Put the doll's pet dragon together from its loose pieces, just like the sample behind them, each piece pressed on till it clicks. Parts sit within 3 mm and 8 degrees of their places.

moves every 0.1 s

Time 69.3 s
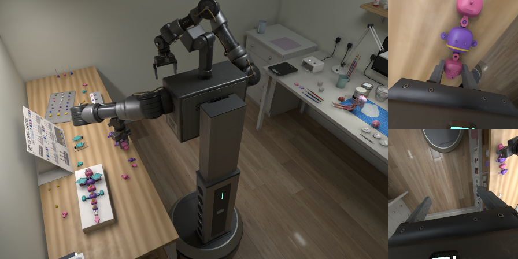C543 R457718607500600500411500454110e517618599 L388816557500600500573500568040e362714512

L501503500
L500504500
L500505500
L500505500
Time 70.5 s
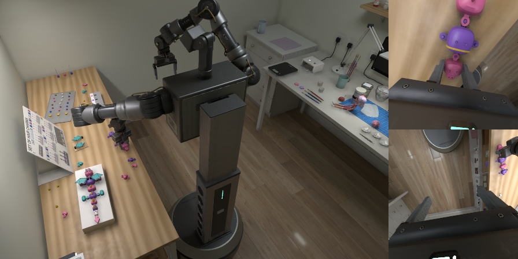C543 R457718608500600500411500454110e517618599 L388817557500600500573500568040e362715512

L501497500
hold
hold
L500502500
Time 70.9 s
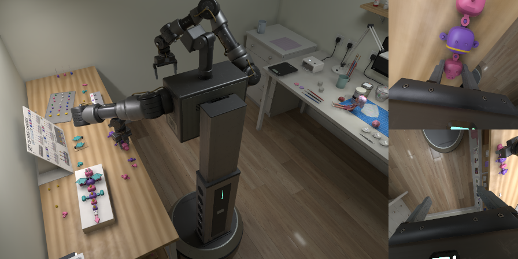C543 R457718607500600500411500454110e517618599 L388817557500600500573500568040e362715512

L500503500
L500503500
L500501500500500500510
L500500499500500500509
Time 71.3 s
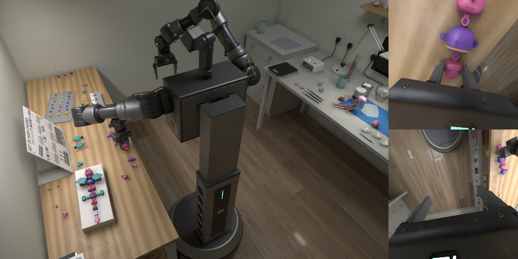C543 R457718607500600500411500454110e517618599 L388818557500600500573500568040e363716512

hold
hold
L501498500
L501489500
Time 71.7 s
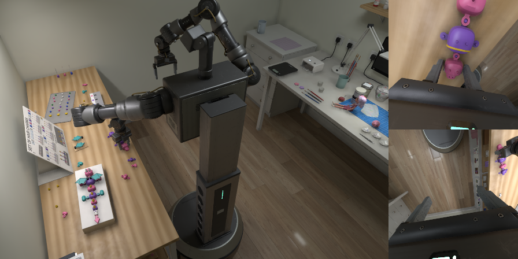C543 R457718607500600500411500454110e517618599 L388817557500600500573500568049e362715512

L501479499500499500500
L505472492500494500500
L511470482499487500500
L517476470500476500500e495487482
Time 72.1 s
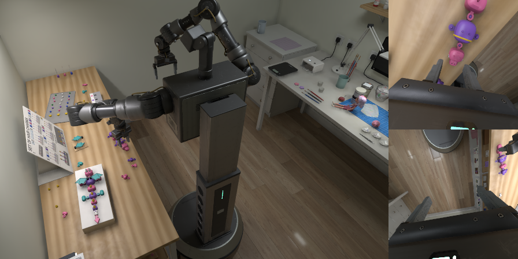C543 R457718608500600500411500454110e517618599 L391806552500600500563500578049e360710508

L522486462500466500500
L524496459500460500500
L525503458499458499488
L525508460499459499500
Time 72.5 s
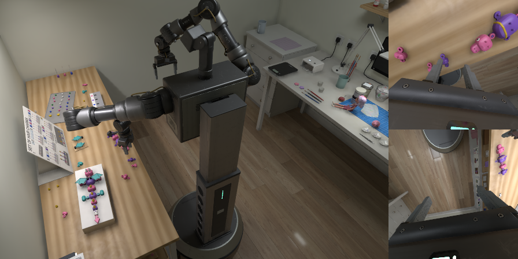C543 R457718607500600500411500454110e517618600 L401805535500600500511500599045e359710499

L524510462500462500500
L521510467500469500500
L517510472500476500500
L513508479500484500500
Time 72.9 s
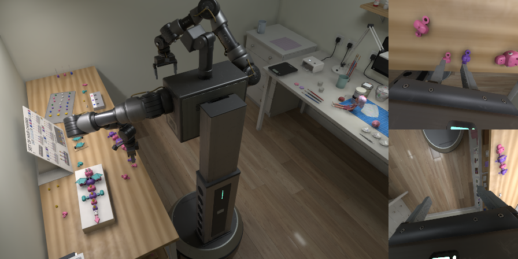C543 R457718607500600500411500454110e517618600 L409809522500600500469500595037e361714492

L509506486500491499500
L505503493500496499500
hold
hold
hold
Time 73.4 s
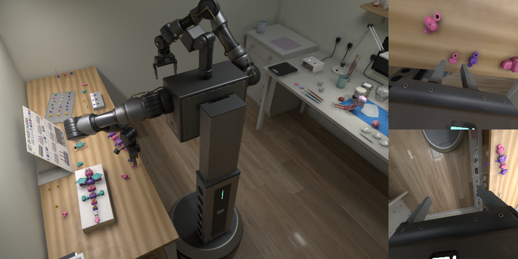C543 R457718607500600500411500454110e517618600 L411810519500600500464500593037e361716489

L500510500
L500520500500499500500
L501521499e503508502
L501516500e502505504
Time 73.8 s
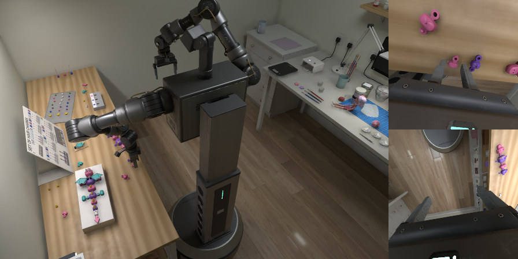C543 R457718607500600500411500454110e517618600 L411815519500600500463500593037e362718489

L500508500e502503501
Le501502498
L500500500
hold
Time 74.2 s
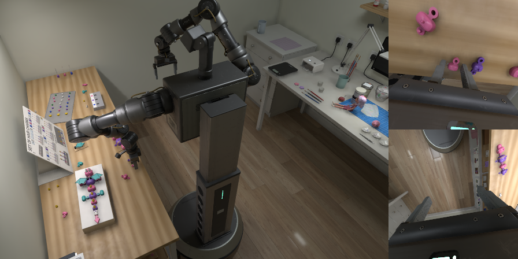C543 R457718607500600500411500454110e517619599 L411819519500600500463500593037e362719489

L500500500500500500463
hold
hold
hold
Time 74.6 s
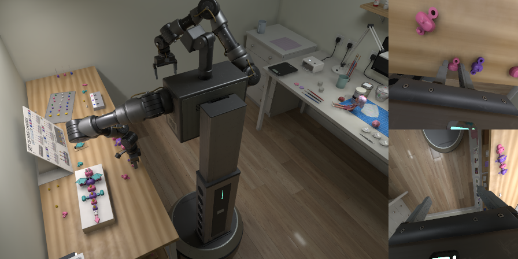C543 R457718607500600500411500454110e517618599 L411819519500600500463500593024e362719489

hold
hold
L500498500
L500488501
L499478503500499500500
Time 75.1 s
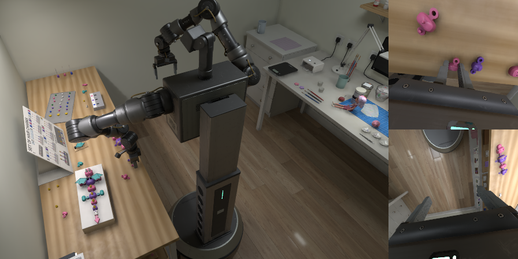C543 R457718607500600500411500454110e517618599 L411818519500600500463500593023e362718489

L495470513499496500500
L491469525499494500500
L486476537499493501500
L482486544500492501500
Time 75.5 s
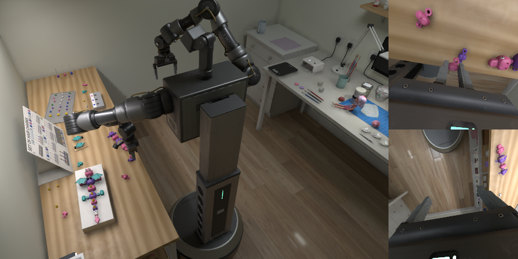C543 R457718607500600500411500454110e517618599 L407805528500600500456500590023e360712496

L480493549500491500500
L480496548500491500500
L480498548500490500500e503495530
L481500549500490501500e503496531
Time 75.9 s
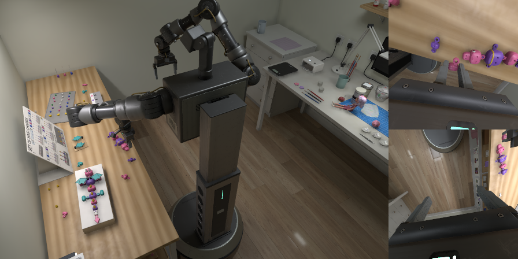C543 R457718607500600500411500454110e517618599 L399803548500600500445500583023e360710508

L481502549500491501500e505498531
L481504547500492500500
L482506544501493500500
L485509537501494501500
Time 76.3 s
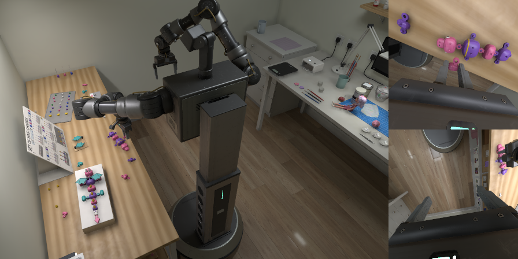C543 R457718608500600500411500454110e517618600 L391805568501600499435501576023e363710521

L489512525501496501500
L494513513
L498509505500499500500
L500503501500499500500
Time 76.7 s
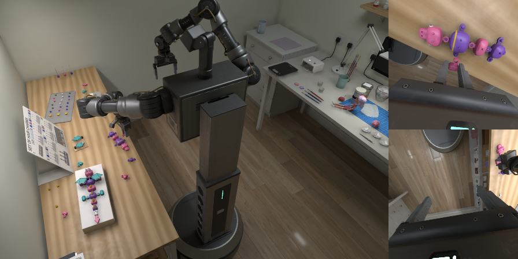C543 R457718608500600500411500454110e517618600 L388809575500600500432500573023e366713526

hold
hold
L500507499
L499513500
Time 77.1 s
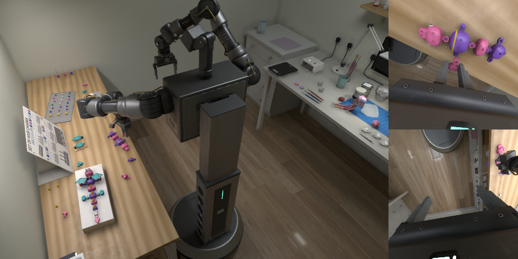C543 R457718607500600500411500454110e517618600 L388810575500600500431500573023e366714526

L500515500
L500513500
L500510499
L500506500
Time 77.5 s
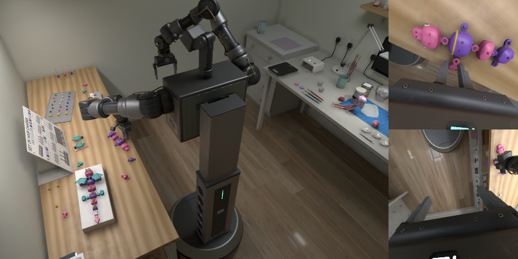C543 R457718607500600500411500454110e517618600 L388816575500600500431500573023e367717527

L500503500
L500503500
L500504500
L500505500
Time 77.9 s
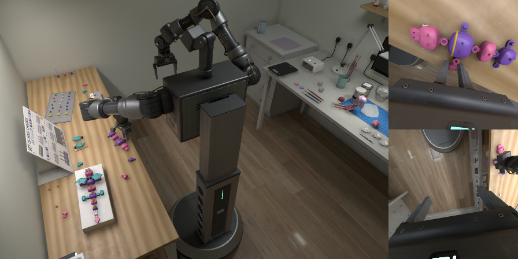C543 R457718607500600500411500454110e517618600 L387817575500600500432500573023e368718527

L500506500
L501507500
L501507500
hold
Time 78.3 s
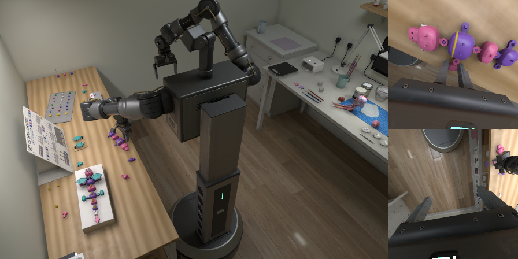C543 R457718607500600500411500454110e517618600 L387819575500600500431500573023e368719527

L501504500
L501501500
L500498500
L500496500
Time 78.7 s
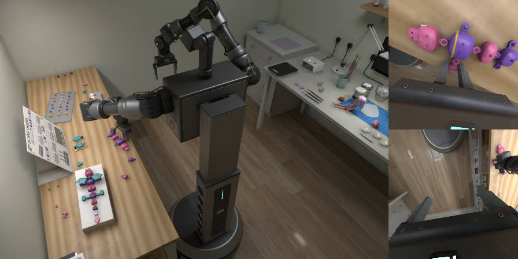C543 R457718607500600500411500454110e517618600 L387819576500600500431500573023e368719527

L501496500
L501497500
hold
hold
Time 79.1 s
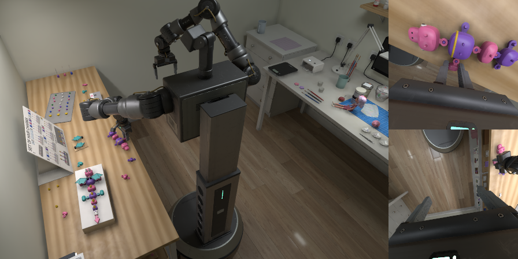C543 R457718607500600500411500454110e517618600 L388818576500600500432500573023e368718527

L500502500
L500503500
L500503499
L500501500500500500510
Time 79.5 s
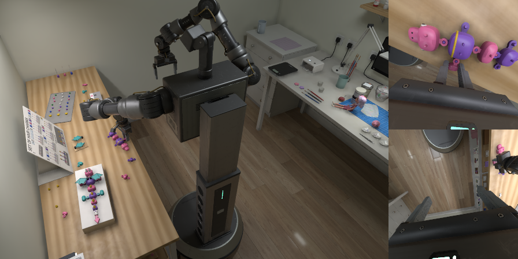C543 R457718607500600500411500454110e517618600 L387819576500600500431500573023e368719527

L500500500500500500509
hold
hold
hold
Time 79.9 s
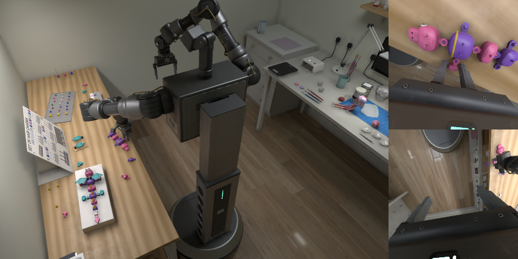C543 R457718607500600500411500454110e517618600 L387819576500600500431500573032e368719526

hold
L501498499
L500488499
L497477496e492484495
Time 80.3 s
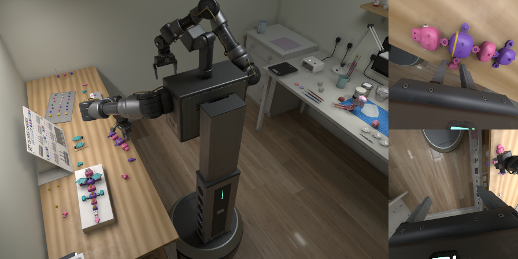C543 R457718607500600500411500454110e517618600 L387817575500600500432500573032e367718526

L489473483e487479482
L481475468
L475477459
L473480456500500500505
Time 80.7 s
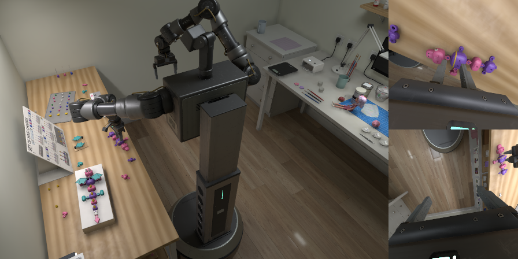C543 R457718607500600500411500454110e517618600 L379805562500600500431500573032e361709514

L471482455500499500500
L470483456500498500500
L470484458499495500500
L469484457499492500500
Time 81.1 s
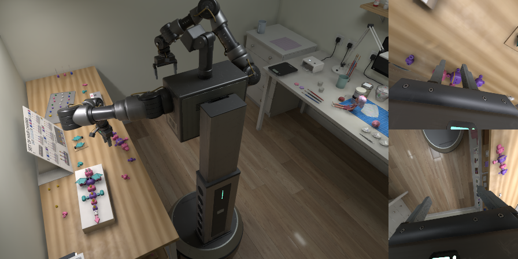C543 R457718607500600500411500454110e517618600 L366798544500600500428500569037e358702493

L468484458500490500500
L467485458500490500500
L467486459500489500500
L467487459500488500500
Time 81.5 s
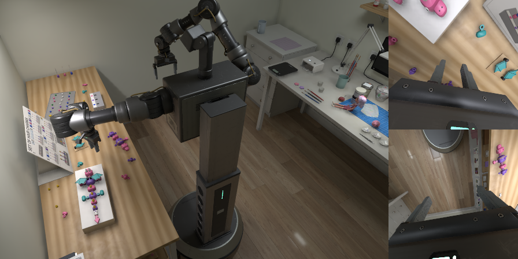C543 R457718607500600500411500454110e517618600 L352792526500600500418500557037e359695475

L467489458500487500500
L467490457500486500500
L468492457500486500500
L468494455499486500500
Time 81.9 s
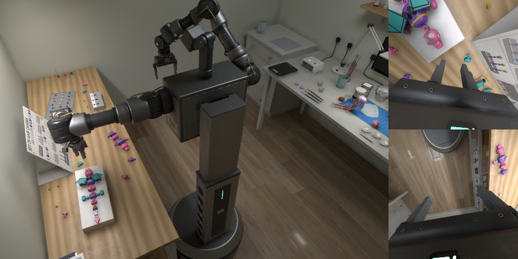C543 R457718607500600500411500454110e517618600 L339788508500600500408500540037e363691461

L471497454499486500500
L474500452500486500500
L480505450500487500500
L484508449500488501500e509496483
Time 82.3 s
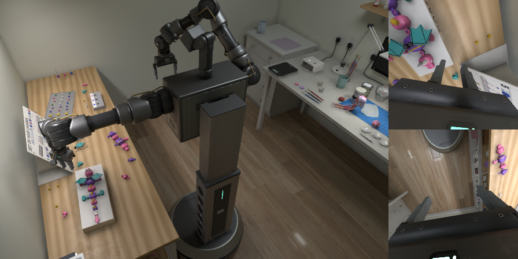C543 R457718607500600500411500454110e517618600 L329789488501600500402501521037e366688454

L489512448500488501500e508498483
L494516448500489501500e509498484
L500520449500491500500
L503522449500492500500
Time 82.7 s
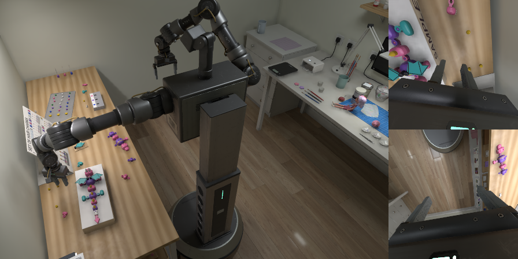C543 R457718607500600500411500454110e517618600 L326795468500600500400500508037e370687447

L506523451500495501500
L509524452500497501500
L511524455
L510522460500500500500
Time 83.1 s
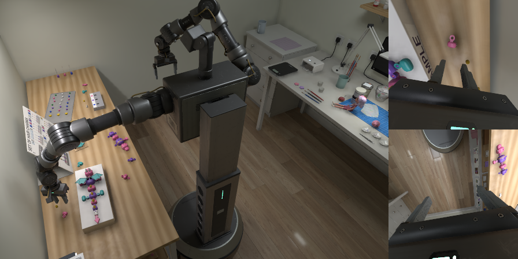C543 R457718607500600500411500454110e517618600 L330806448500600500400500502037e371687446

L509516471
L507511480
L504506490
hold
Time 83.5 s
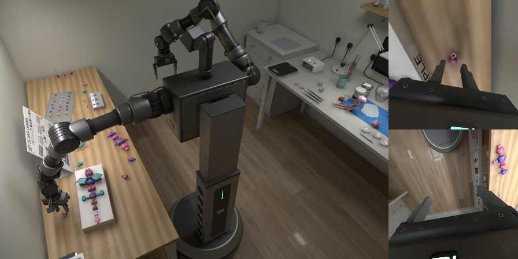C543 R457718607500600500411500454110e517618600 L332811439500600500400500503037e370689447

hold
hold
L500508500
L500517500500501500500
L500518500
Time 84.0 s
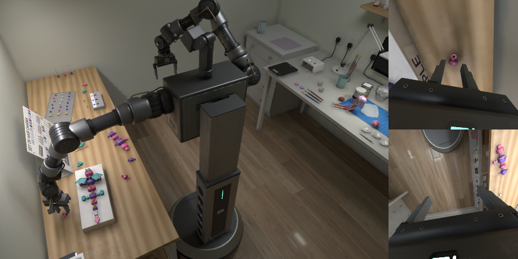C543 R457718607500600500411500454110e517618599 L332814439500600500400500503037e368692450

L500514500
L500507500
L501503500500500500463
hold
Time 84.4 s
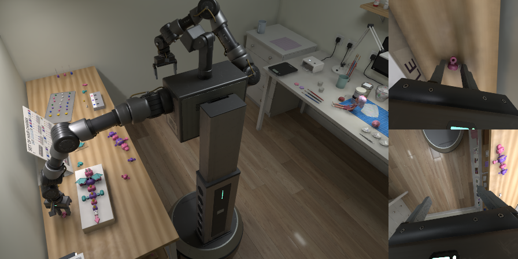C543 R457718607500600500411500454110e517618599 L332819439500600500400500503036e367695453

hold
hold
L499498501
L498492506500503500500
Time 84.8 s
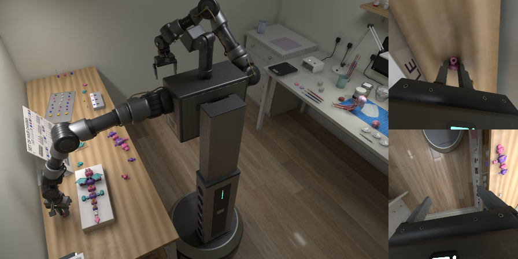C543 R457718607500600500411500454110e517618599 L332818439500600500400500503023e367695453

L497485513500507500500e503486490
Re499500501 L495481527500516500500e502485494
L492481540500525500500
L490482550499534500500
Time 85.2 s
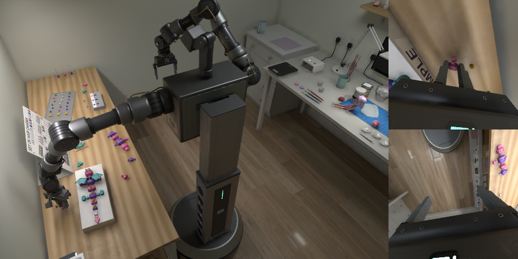C543 R457718607500600500411500454110e517618600 L330812449500600500403500525023e368690451

L489482555500538500500
L492482554500543500500
L495483553500547500500
L498483551500548500500
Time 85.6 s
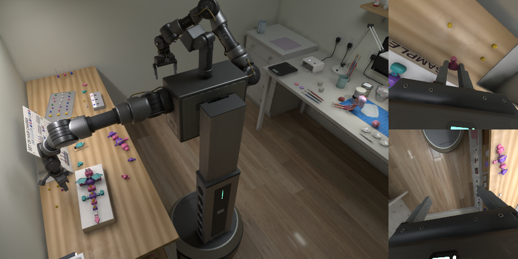C543 R457718607500600500411500454110e517618600 L327804472500600500435500576023e366689453

L501484551500549500500
L505486550500550500500
L509489548500550500500
L514492546500549500500
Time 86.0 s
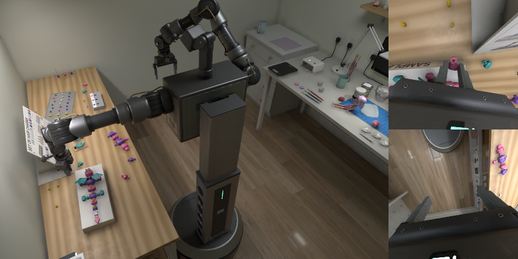C543 R457718607500600500411500454110e517618600 L328798492500600500501500600023e364691458

L518494545500549499500
L521497543500549499500
L523500542500549500500
L525503542500549500500
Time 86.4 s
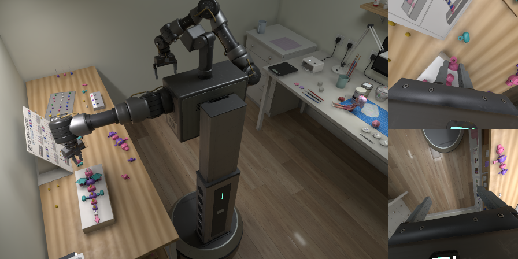C543 R457718607500600500411500454110e517618600 L335797508500600500560500580023e362695466

L527505541500549500500e493510526
L528507542500549500500e494509527
L529508543501549500500e494511532
L531511544500549499500
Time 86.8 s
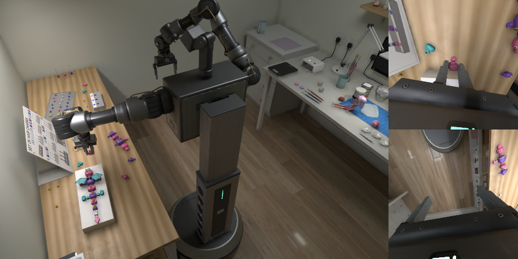C543 R457718607500600500411500454110e517618600 L348800528500600500599500513023e359699477

L532512545500548499500
L532513546500544500500
L531514544500540500500
L529513539500533500500
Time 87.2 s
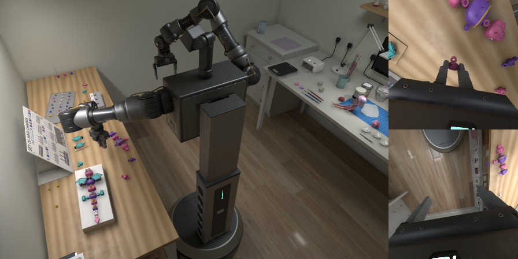C543 R457718607500600500411500454110e517618600 L361805547500600500587500451023e359706494

L525512534501526500500
L519509526501517500500
L513507517500510500500
L507503508500505500500
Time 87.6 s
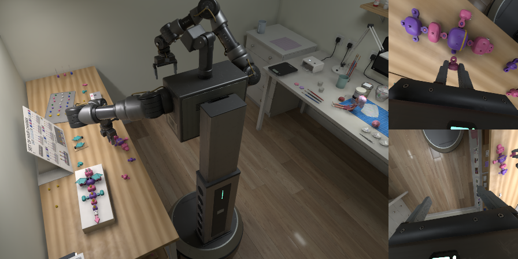C543 R457718607500600500411500454110e517618600 L369809558500600500570500428023e360711506

L502501502
hold
L500500500500500500500
L500501500
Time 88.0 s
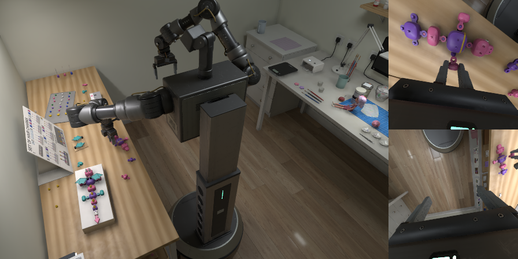C543 R457718607500600500411500454110e517618600 L370810559500600500568500427023e360711507

L500506500
L499512499500499500500
L499514499
L500512500
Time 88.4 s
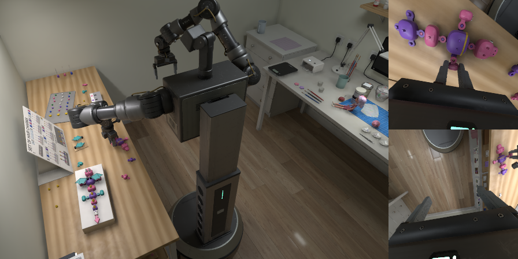C543 R457718607500600500411500454110e517618600 L370814559500600500569500428023e361713507

L501509500
L500506500
L500504500
L500503500
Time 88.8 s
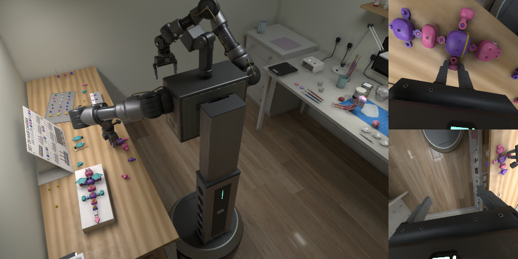C543 R457718607500600500411500454110e517618600 L370817559500600500569500428023e362715508

L500504500
L500504500
L500506500
L500507500e501502504
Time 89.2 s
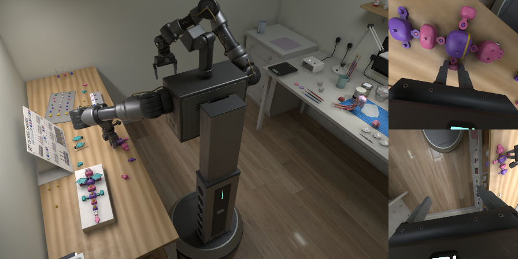C543 R457718607500600500411500454110e517618600 L370819559500600500569500428023e362716508

L501507500e501501504
hold
L500504500
L500500500
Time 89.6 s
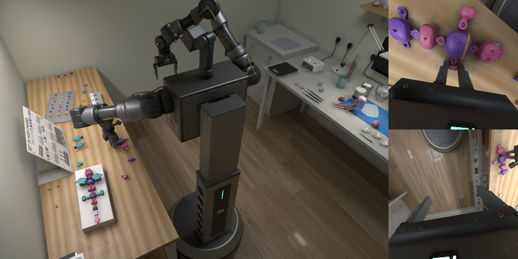C543 R457718607500600500411500454110e517618600 L370819559500600500569500428023e362715509

L500498500
L500496500
L501495500
hold
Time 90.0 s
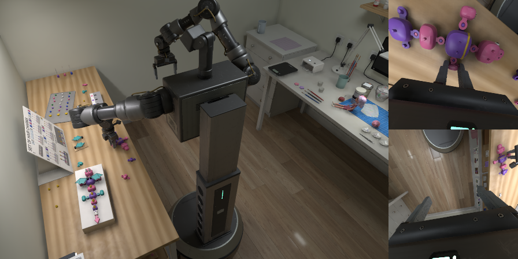C543 R457718607500600500411500454110e517618600 L370818559500600500569500428023e362714509

hold
hold
L500502500
L500503500
